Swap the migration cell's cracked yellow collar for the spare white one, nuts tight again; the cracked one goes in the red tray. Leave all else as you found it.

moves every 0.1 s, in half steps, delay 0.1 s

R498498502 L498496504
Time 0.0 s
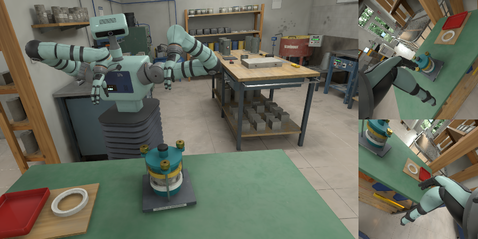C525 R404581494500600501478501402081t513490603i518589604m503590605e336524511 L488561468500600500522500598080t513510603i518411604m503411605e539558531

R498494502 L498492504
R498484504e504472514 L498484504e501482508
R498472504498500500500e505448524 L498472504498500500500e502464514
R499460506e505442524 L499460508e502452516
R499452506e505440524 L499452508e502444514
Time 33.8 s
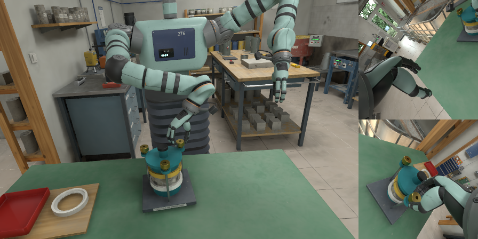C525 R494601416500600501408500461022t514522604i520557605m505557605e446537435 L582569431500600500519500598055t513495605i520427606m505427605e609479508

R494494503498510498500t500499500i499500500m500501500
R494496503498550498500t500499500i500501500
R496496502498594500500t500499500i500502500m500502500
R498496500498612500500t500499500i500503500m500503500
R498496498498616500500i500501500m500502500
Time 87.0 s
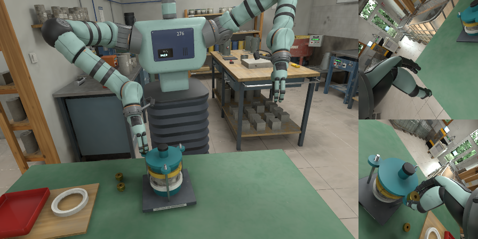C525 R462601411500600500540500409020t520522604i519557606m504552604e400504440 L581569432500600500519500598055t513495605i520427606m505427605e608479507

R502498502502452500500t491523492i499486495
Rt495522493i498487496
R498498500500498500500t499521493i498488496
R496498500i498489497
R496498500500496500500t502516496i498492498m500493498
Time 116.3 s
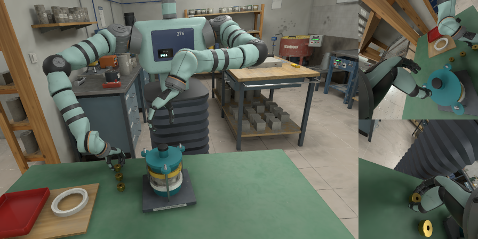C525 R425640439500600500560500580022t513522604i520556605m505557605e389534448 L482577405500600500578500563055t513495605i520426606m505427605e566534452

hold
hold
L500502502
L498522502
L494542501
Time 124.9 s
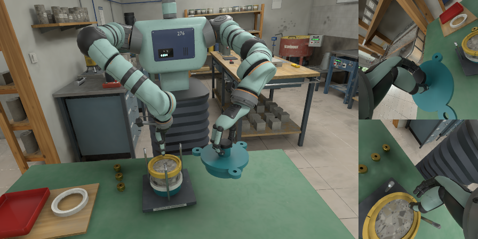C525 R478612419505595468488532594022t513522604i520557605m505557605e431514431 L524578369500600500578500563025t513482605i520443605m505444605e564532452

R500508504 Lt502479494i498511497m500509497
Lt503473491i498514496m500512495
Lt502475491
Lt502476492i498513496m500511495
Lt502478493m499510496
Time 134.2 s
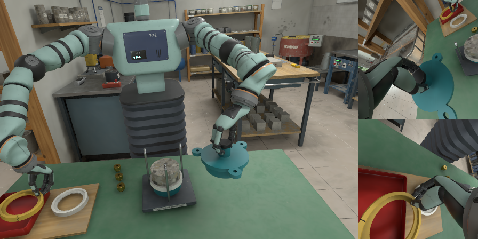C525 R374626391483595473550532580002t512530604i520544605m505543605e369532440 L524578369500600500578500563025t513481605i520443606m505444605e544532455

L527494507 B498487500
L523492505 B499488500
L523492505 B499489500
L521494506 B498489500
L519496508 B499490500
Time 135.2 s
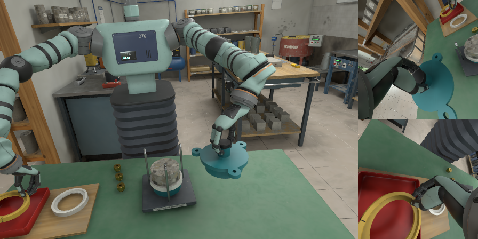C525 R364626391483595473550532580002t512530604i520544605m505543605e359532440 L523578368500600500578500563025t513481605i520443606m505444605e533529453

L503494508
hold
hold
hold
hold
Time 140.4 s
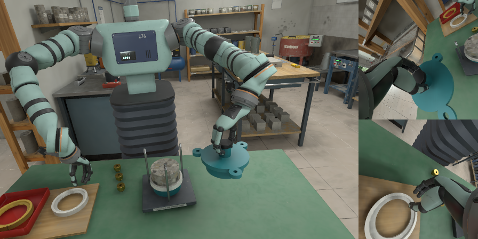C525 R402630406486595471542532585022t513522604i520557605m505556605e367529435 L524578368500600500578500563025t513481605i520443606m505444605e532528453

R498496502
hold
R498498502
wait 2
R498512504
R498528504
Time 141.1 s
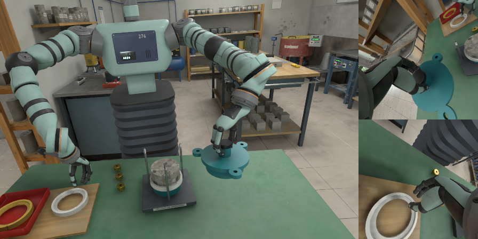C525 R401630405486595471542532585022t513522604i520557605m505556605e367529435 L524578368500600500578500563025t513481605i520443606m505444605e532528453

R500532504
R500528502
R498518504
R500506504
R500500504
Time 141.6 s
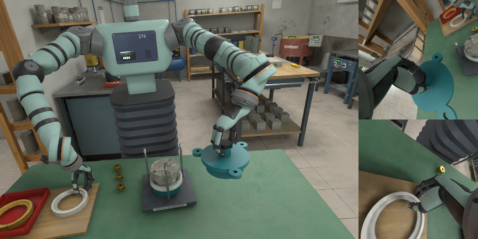C525 R401638406486595471542532585022t513522604i520556605m505556605e370536436 L524578368500600500578500563025t513481605i520443606m505444605e531528453

Ri500500501
hold
Ri500501501
Rt500503500i500499500m500498500
Rt500505500i500495500m500496500
Rt500505500m500496500
Rt500505500i500495500m500495500
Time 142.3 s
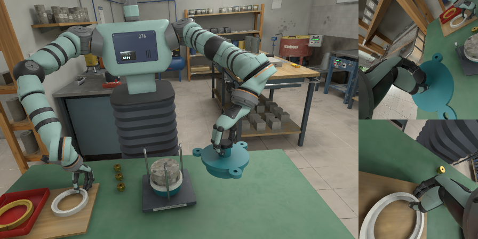C525 R402638406486595471542532585016t513525605i520553605m505554605e370536436 L524578368500600500578500563025t513481605i520443606m505444605e531528453

Rt500505500i500495500m500495500
Rt500499500i500495500m500495500
Ri500495500m500495500
Rt500505498i499498499m500499499
Rt501511497i499498498m500499498
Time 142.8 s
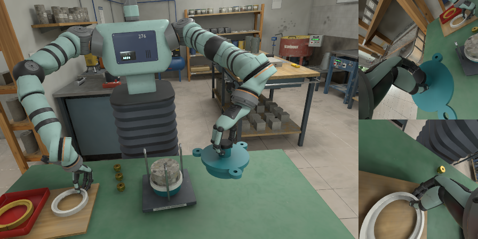C525 R402638406486595471542532585009t513526605i521547606m505548606e370536436 L524578368500600500578500563025t513481605i520443606m505444605e531528453

Rt500510498i499498499m500499499
Ri499497499m500498499 Lt502480495
Rt500507498i499496499m500497499
Rt501509497i499495498
Rt501510497m500496498 Lt501482495i499510497m500508497
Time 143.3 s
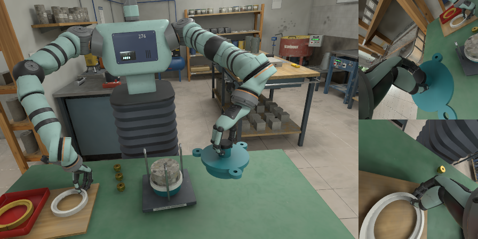C525 R401638406486595471542532585005t513530604i520547605m505548605e370536436 L524578368500600500578500563025t513481605i520443606m505444605e531528453

Rt501511496i499495498
Rt501512496i499495498m499495498 Lt501484496i499509498m500507498
R498494502t501513495i499494498
R498490502t501514495m499494498 Lt501485496
R500484504t501515494i498493497m500494497 Lm500507497
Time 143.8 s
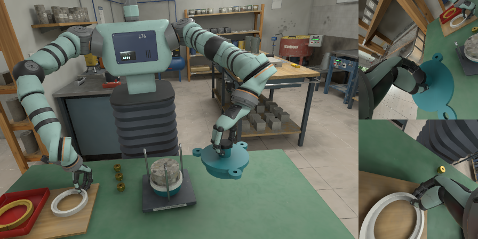C525 R401638406486595471542532585004t513530604i520546605m505548605e370535436 L524578368500600500578500563025t513481605i520443606m506444606e531528453

R500476504 Lt501487497i498508498m500506497
R500454502t502516494m500493497
R498430502500498500500e489442493 Lt501486497
R493412505500488500500e483426496 Lt501483495i499509497m500507497
R489400507500476500500 Lt502482495i499510497m500508497
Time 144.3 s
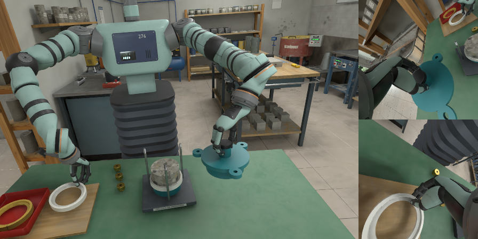C525 R401628406486595471542532585003t512531604i519546605m506548605e367527435 L524578368500600500578500563025t513481605i520443606m506444605e531528453

R479392511500460502500 Lt502481495
R473388509500446502500 Lt502479494i498512497m499509497
R473398507502448500500 Lm499510496
R476414505502456502500
R482432502502466502500
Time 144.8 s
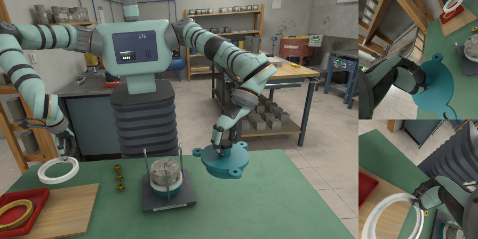C525 R396601407498594467507533594003t512531604i519546605m506548605e359504438 L524578368500600500578500563024t513481605i520443606m505444605e532528453

R488452499502476502500 Lt502481495i498511497m500509497
R494472501500486500500 Lm500508497
Lt501482495i498510497
Lt501483496m500507497
Ri499494498m499492496 Lt501484496i499509497
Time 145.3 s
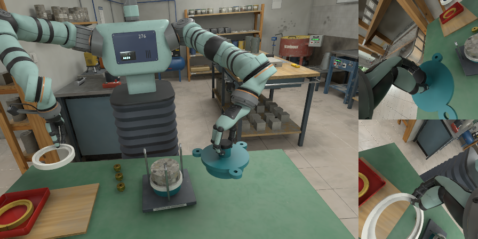C525 R394590407505595468488533594003t512531604i519546605m506548605e358496441 L524578368500600500578500563025t513481605i520443606m505444605e531528453

hold
L497492508t501483496
L493494509t501481495i498510497m500508497 B500502500
L491494507t501480494i498511497 B500504500
L491492507 B501505500
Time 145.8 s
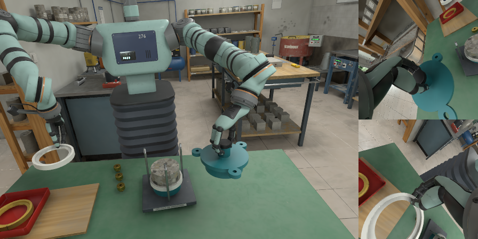C525 R394590407505595468488532594003t512531604i520546605m505548605e358496441 L523578368500600500578500563025t513481605i520443605m505444605e533529453

L489492507t502479494 B501506500
L487494506m500509497 B501507500
L483494506 B501509500
L479494507t502481495 B501510500
R500496504 L479494507 B501511500
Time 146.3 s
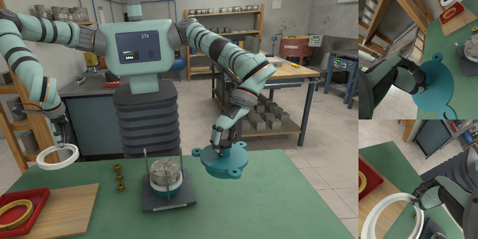C525 R397590407505595468488532594003t512531604i520546605m505548605e362496441 L523578368501600500578500563025t513481605i520443605m506444605e537530454

L477494507 B501512500
L475494507t501482495i498510497m500508497 B501513500
L474494505 B501514500
Rt503515495 L472492505 B501514500
L470492506 B501515501
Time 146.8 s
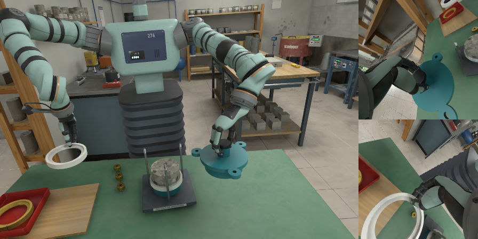C525 R405590407505595468488532594003t512531604i520546605m505548605e370497441 L523578368500600500578500563025t513481605i519443605m506444605e544532454

L468494506 B502516501
L468492504 B502516500
L468494504 B501516500
L468494504 B501516500
L468492506 B502516500
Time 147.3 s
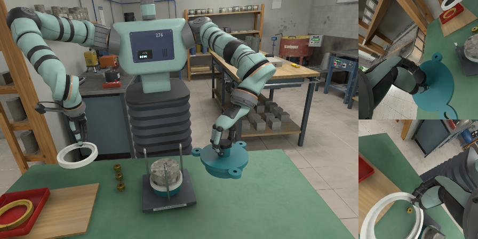C525 R414590408505595468488532594003t513531604i520546605m505548605e379497442 L524578369500600500578500563025t513481605i519443605m506444605e551533454

L466492506 B502516500
L468494504 B501516500
L470494504 B501516500
L470494506 B502515500
L472494505 B502514500
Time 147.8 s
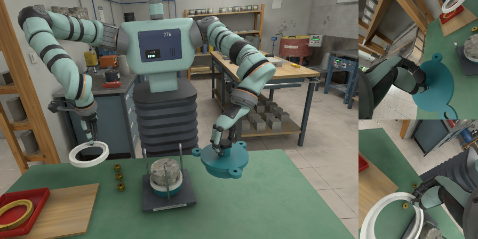C525 R423590408505595468488532594003t513531604i520546605m505548605e388497442 L524578369500600500578500563025t513481605i519443605m506444605e556533454

L472494503 B501514500
L474492503 B501513500
L476492505 B501512500
L478492505 B501511500
L480494504 B501509500
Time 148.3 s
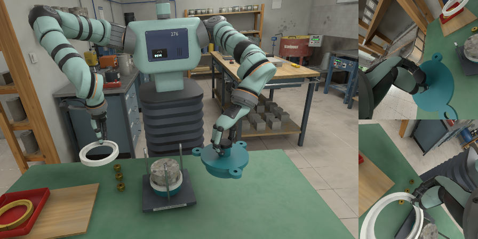C525 R430590409505595468488532594003t513531604i520546605m505548605e395496443 L524578369500600500578500563025t513481605i519443605m506444605e559533453

L483494506 B501508500
L485494506 B501508500
L489494505 B501506500
L493492505 B500505500
L493492505
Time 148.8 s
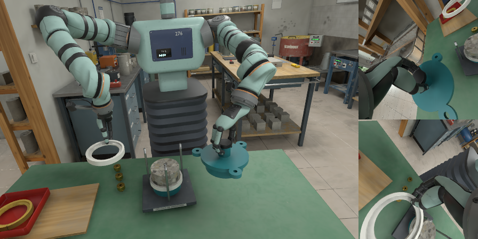C525 R435590409505595468488532594003t513531604i520546605m505548605e399497443 L524578369500600500578500563025t513481605i519443605m506444605e561532453

B500502500
hold
hold
R531496510
R566496516
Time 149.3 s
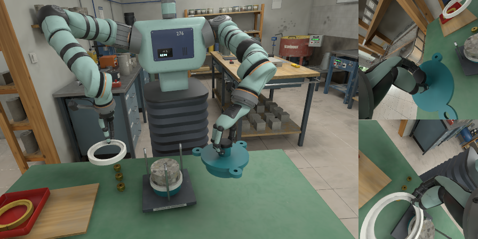C525 R436590409505595468488532594003t513531604i520546605m505548605e401497442 L524578369500600500578500563025t513481605i519443605m506444605e561532453

R593496523
R610494527 Lt500481495i499510497
R616494529
R616500529
R602518526
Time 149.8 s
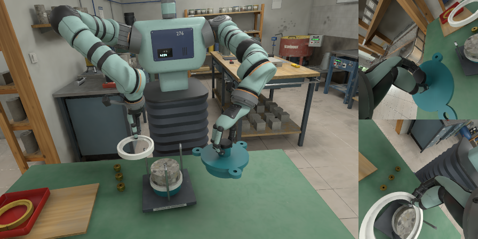C525 R464590415504595468488532594003t513531604i520546605m505548605e419499436 L524578369500600500578500563025t513481605i520443605m506444605e561532453

R579538523 Lt501483496i499509498m499508497
R544554515
R513562507
R498550502 Lt501485496m500507497
R494534503 Li498508498
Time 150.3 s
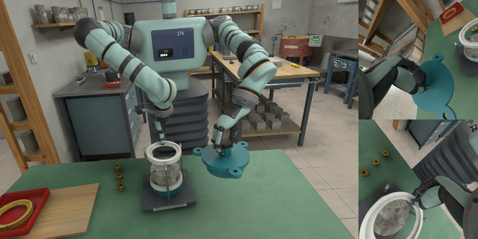C525 R479604419504595468488532594003t513531604i520546605m505548605e430511433 L524578369500600500578500563025t512481605i520443606m505444605e561532453

R496518502 Lt501486497m500506497
R498504504 Lt501485496m500507497
Lt502482496i499509498m500508497
Lt502480495i499510497m500509497
Li499511497
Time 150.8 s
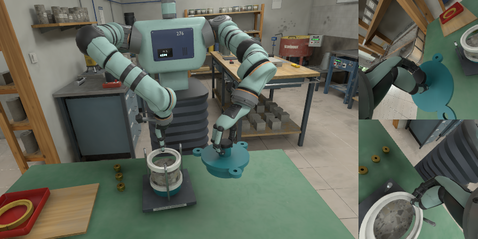C525 R478607419504595468488532594003t513531604i520546605m505548605e430513433 L524578369500600500578500563025t513481605i520443606m505444605e561532453

Lt501482495i498510497
Lt501484496i498509497m500508497
Lt501486496m500507497
R500498504 Lt501487497i499508498
R500508504496500496500 Lt501486496
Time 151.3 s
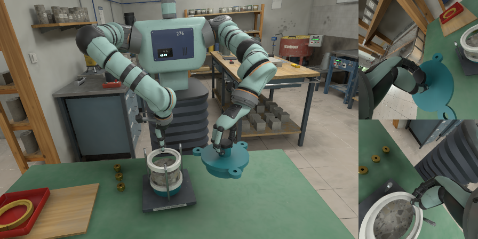C525 R478607419505595468488532594003t513531604i520546605m505548605e430513433 L524578369500600500578500563025t513481605i520443605m506444605e561532453

R501516506491500493500 Lt502479494i498510497m499509496
R499518506493500495500 Lt502478494i498511497
R498516504496500496500 Lt503477493i498512497m499510496
R500514504t501514494i499495498m499492495 Lt503476493
R500512504 Lt502477493
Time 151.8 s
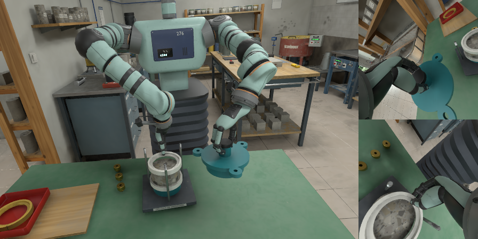C525 R478612419508593464489537592003t513531604i520546605m505548605e429516433 L524578369500600500578500563024t513481604i520443606m505444605e561532453

R500508504 Lt502479493i498512496
R500504504 Lt502481495i498511497m500509497
Ri499494498m500494497 Lt501484496i499510497m501508497
Lt501485496i499509497m501507497
Lt501486497i499508498m500506498
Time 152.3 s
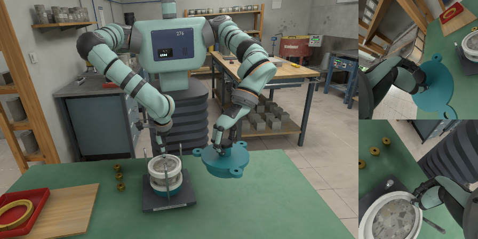C525 R479615419508593464489537592003t513531604i520547605m504547604e429517433 L524578369500600500578500563024t513481605i520443606m505444605e561532453

Lt501487497
Lt501486497
Lt501485497
Lt501482495i498510497m500508497
hold
R498500502t500511496i499496498m500496498 Lt501484496i498509497m500507497
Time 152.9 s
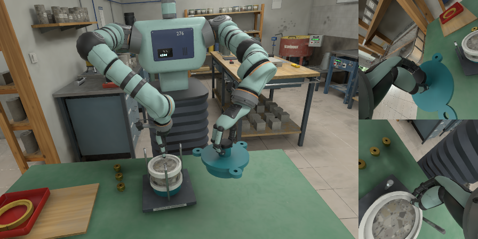C525 R479615419508593464489537592003t513531604i520546605m504547604e429517433 L524578369500600500578500563025t513481605i520443606m505444605e561532453

Rt500504499i500499500m500499500 Lt501483495i499510497m500508497
Rt500499500i500501500m500501500 Lt501482495
Rt500499500i500501500m500502500 Lt501480494i499511497m500509496
Rt500498500i500502500m500503500 Lt502479494i498512497
R500498502t500498500i500503500m500503500
Rt500494500i500508500m500506501
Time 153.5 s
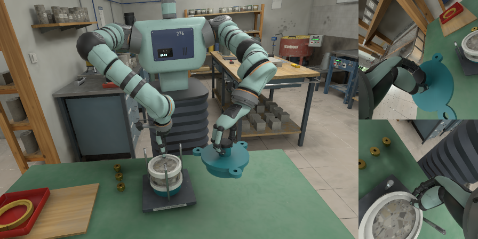C525 R478615419508593463489537592007t513529604i521548605m504549604e429517433 L524578369500600500578500563024t513481605i520443606m505444605e561532453

Rt500487500i500512500m500512501
Rt500479499i500516500m501517501 Lt502482495i498511497m500508497
Rt500484500i500514500m501515501 Lt501483495i498510497
Rt500491500 Lt501484496m500507497
Rt500498500 Lt501483495
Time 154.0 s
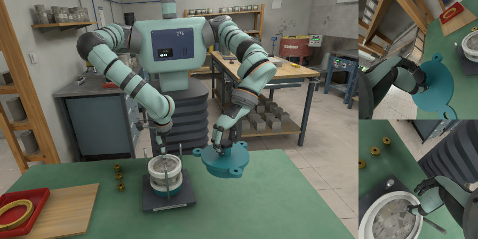C525 R479615419508593464489537592044t513510604i521566605m505567605e429517433 L524578369500600500578500563025t513481605i520443606m505444605e561532453

Lt501481495m500508497
Lt501480494i499511497
R500492504 Lt502479494m500509497
R500472504
R498446502
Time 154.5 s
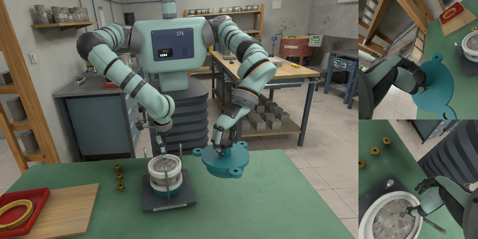C525 R479614419508593463489537592047t513509604i521569605m505569605e429516433 L524578369500600500578500563024t513481604i520443606m505444605e561532453

R494416503e486440504 Lt502481495
R487400506502502500500e477426509
R451424514508514501500e449446514
R414460520514528502500e420474520 Lt501483495i498510497m500507497
R390486525520538502500 Lt501483496
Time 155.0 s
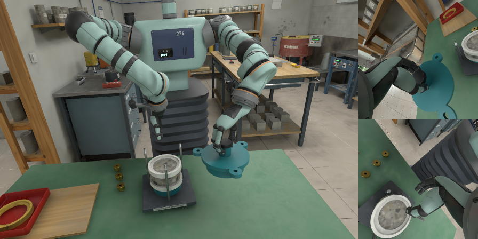C525 R471594421506594466496534594047t513509604i521569605m505569605e416500436 L524578369500600500578500563024t513481605i520443606m505445605e561533453

R382504528524544501500 L493492507
R387528533524544499500 L475492523t501482495
R398552542524544497500 L455492544t502481495
R413568547522544495500 L437492562
R425576547522542495500 L424492571t502480495m500508497
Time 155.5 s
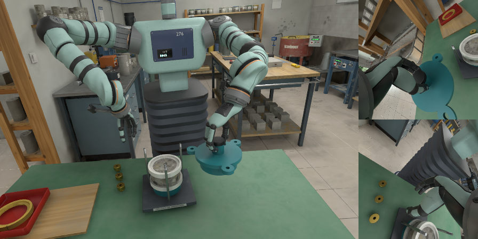C525 R441602430498599487536513592047t513509604i521569605m505569605e391508445 L516578375501600500578500563025t513481605i520443606m505445605e567537455

R433580546517538494500 L414490577
R442580539513530494500 L412490577i499511497
R463574527508516497500 L412492577t501481495
R484568514 L414494575t501482495i498510497
R497550506498500500500 L423504567t501483495m500507497
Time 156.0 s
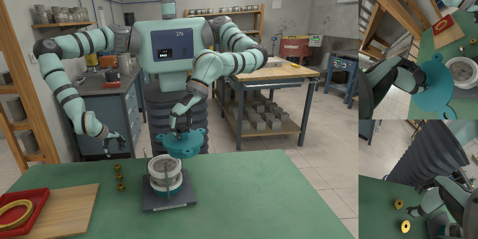C525 R426625439500600501559499581047t513509604i521569605m505569605e385525450 L492577395501600499577500563024t513481605i521443606m505444605e566539456

R502532504 L436518558t501484496i498509497
R502516502 L462538537
R502504502 L486550518t502480495i499510497m500508497
L499544508t502478494i499512497m500509497
L504528504t502477493m500510496
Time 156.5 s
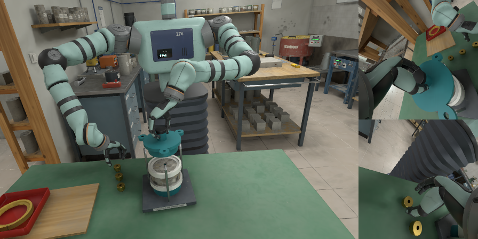C525 R426632439500600500559500581047t513509604i521569605m505569605e386529450 L480587405501600500578500563025t513481605i520443605m505444605e561546457

L504512502t502478493
L502502502t502481495m500509497
Lt502483495i498511497m499508497
Lt501484496i498510497m499507497
Lt501486497i498509498m500506498
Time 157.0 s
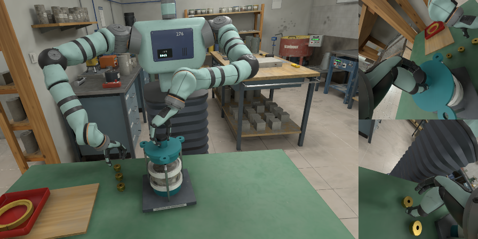C525 R426632439500600500559500581047t513509604i521569605m505569605e386529450 L480591404500600500578500563024t513481605i521443606m506444605e561547458

L502494504t501487497i498508498
hold
Lt501488497m500505498
Li498507498
hold
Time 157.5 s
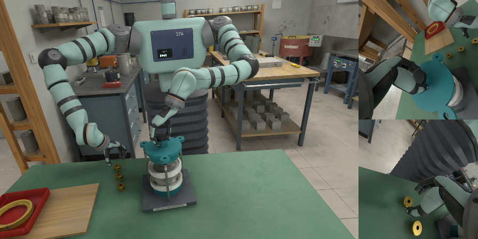C525 R426632439500600500559500581047t513509604i521569605m505569605e386529450 L480591404500600500578500563025t513482605i520443606m506444605e561547458

R502498504 Lt502483496i499509497m500507497
R504498504 L502494502t502479495i499511497m499509497
Lt502477493i499512496m499509496
Lm499510496
Lt502479494m500509497
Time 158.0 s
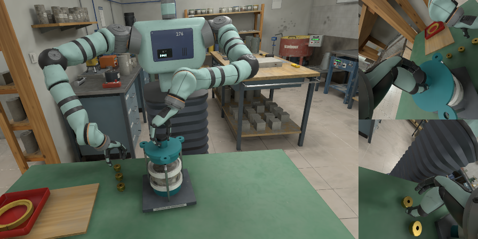C525 R426632439500600500559500581047t513509604i521569605m505569605e386529450 L480591404500600500578500563024t513481605i520443605m505444605e561547458

L502494504t502481495i498511497
L502498504t502482495m500508497
L504502502500502502500t502483495i498510497m500507497
L504506502t501485496
L502506504t501486497i498509498m500506498
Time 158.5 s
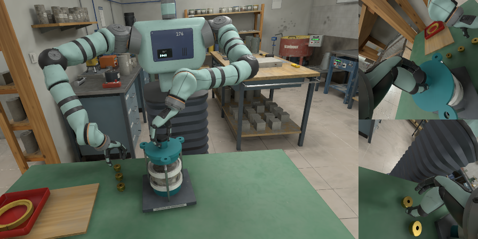C525 R426632440500600500559500581047t513509604i521569605m505569605e386529450 L480592404500600500578500562025t513481605i520443605m505444605e561548458

L502504504500502500500t501484496
L502504504t501480494i498511497m500508497
L502504504
L502506502t501481495
L502508502t502480494
